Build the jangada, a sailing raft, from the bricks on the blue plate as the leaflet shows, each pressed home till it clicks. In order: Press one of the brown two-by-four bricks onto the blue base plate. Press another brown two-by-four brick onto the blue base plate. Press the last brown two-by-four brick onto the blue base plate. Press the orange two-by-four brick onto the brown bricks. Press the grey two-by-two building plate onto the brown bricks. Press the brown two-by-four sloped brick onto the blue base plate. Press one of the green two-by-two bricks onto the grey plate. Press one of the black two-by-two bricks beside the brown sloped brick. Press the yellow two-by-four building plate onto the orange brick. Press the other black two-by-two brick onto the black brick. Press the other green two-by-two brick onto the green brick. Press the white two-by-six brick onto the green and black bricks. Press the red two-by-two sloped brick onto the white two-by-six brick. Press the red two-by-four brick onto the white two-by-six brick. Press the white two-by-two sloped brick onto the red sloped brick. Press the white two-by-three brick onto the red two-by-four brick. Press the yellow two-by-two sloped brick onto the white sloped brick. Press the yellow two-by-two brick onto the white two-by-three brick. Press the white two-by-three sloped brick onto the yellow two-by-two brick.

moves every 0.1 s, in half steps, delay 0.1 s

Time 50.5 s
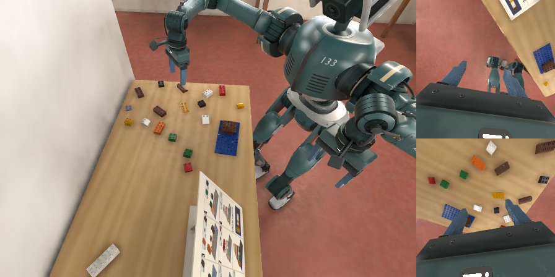C552 R470647440492600495448500585084e506594510 L580630323500600500446500584083e647604304

R413568560493504511500
R413566560493502511500
R411566561495502510500
R411566561495504510500
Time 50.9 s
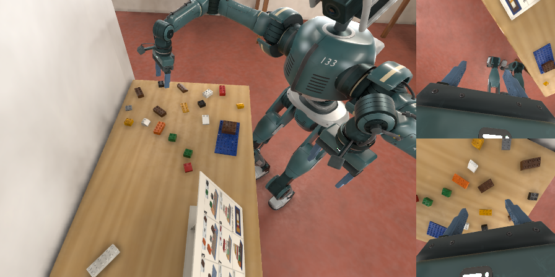C552 R449664456484598491450500587084e507603517 L580630323500600500446500584083e647604304

R412566558495504510500
R412566558493504511500e492522490
R412566558493504511500e486520479
R412566558495504510500
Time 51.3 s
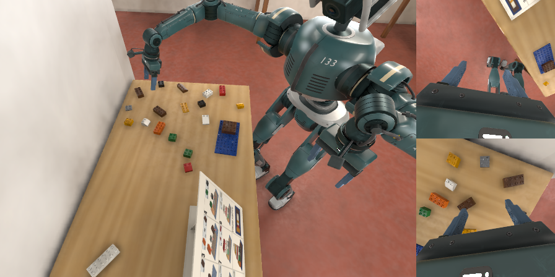C552 R432677468478597488453501588084e506607515 L580630323500600500446500584083e647604304

R416564555495504510500
R427556545495502510500
R444546535496502508500
R466532518498502505500
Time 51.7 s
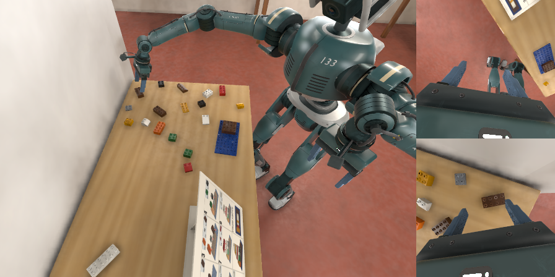C552 R415691481472595485454500589084e501617505 L580630323500600500446500584083e647604304

R484522503498502505500
R495512498
R499506498
R499502498
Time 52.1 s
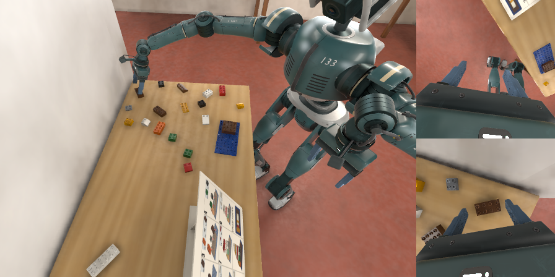C552 R413694482469594485455500589084e500620503 L580630323500600500446500584083e647604304

hold
hold
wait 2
R501516504
R503532508500498500500
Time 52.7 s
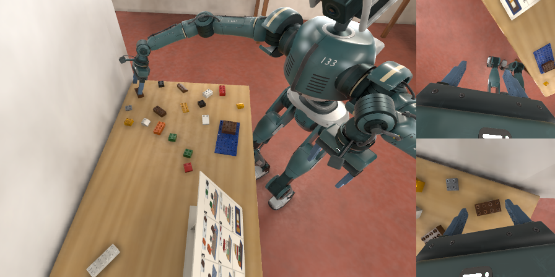C552 R413695482469594485455500589084e500620503 L580630323500600500446500584083e647604304

R502536506
R503530501
R500518500
hold
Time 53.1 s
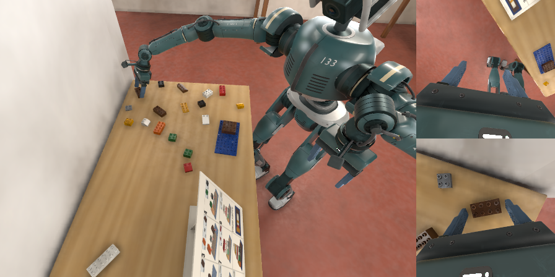C552 R414702483470594484454500589084e500625501 L580630323500600500446500584083e647604304

hold
hold
R500500500500500500460
R500500500500500500460
R500500500500500500460
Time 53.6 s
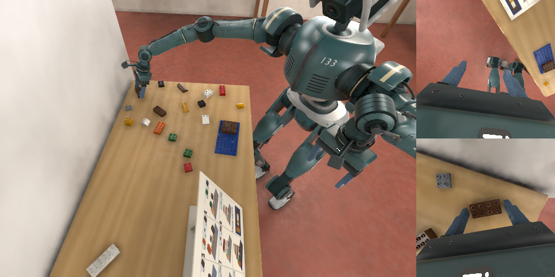C552 R413702483469594484454500589074e500625501 L580630323500600500446500584083e647604304

R500500500500500500460
R500500500500500500460
R500500500500500500490
R500492500500500500490
R500480500500500500490
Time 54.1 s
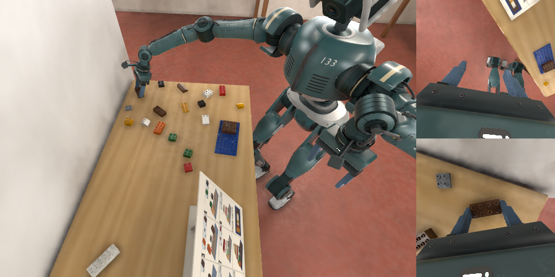C552 R413702483469594484454500589062e500625501 L580630323500600500446500584083e647604304

R509468497500498500500
R523460486500494500500e509458537
R545464471500490500500e519454553
R573476453499484498500
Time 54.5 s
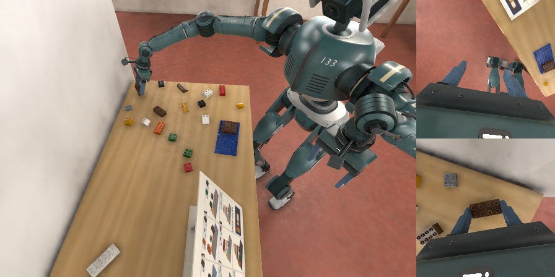C552 R417695480469594484452500588062e503617509 L580630323500600500446500584083e647604304

R592486442499478498500
R600492435500476500500
R606494433500474500500
R607494430499474498500
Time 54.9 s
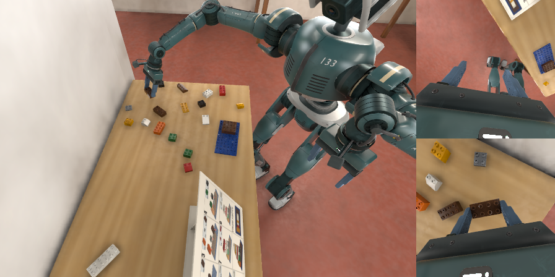C552 R434692469472594480440500580062e508613519 L580630323500600500446500584083e647604304

R607494430499474498500e517494519
R607496430500474500500e511492513
R607496430502474499500e504494505
R606496433501474497500e497500497
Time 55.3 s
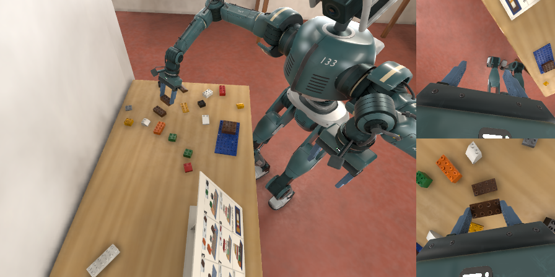C552 R457690454476594474426499567062e512612524 L580630323500600500446500584083e647604304

R606496433499474498500e495496491
R606496433499476498500
R605494431500476500500
R607496430500474500500
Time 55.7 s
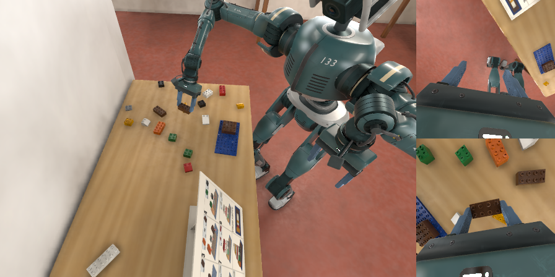C552 R483689437483594470414500550062e509611521 L580630323500600500446500584083e647604304

R607496430500474500500
R606496433499474498500e467494435
R604496434499476498500
R603496436500476500500
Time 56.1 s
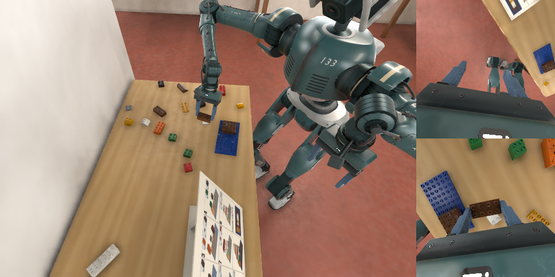C552 R506688422489594467405500532062e502611507 L580630323500600500446500584083e647605304

R596500441500478500500
R578506451500480500500
R554512466500486500500
R528516482
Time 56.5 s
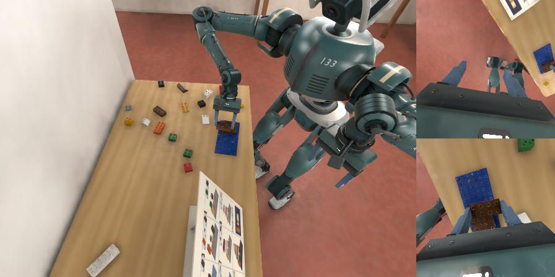C552 R525688410494594466402500517062e497613491 L580630323500600500446500584083e647605304

R509514495499498498500
R502510499
hold
hold
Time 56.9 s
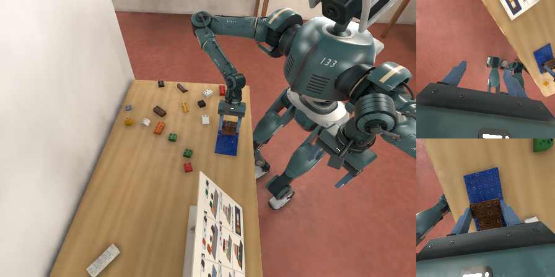C552 R527691409495594466401500516062e497614490 L580630323500600500446500584083e647605304

hold
hold
R498512501
R498522501
R501526502500502500500
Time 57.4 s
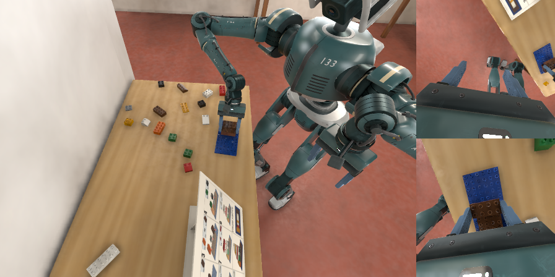C552 R527693408495594466401500516062e497616489 L580630323500600500446500584083e647605304

R501526504e499508496
R501520504
R500514500
R500512500
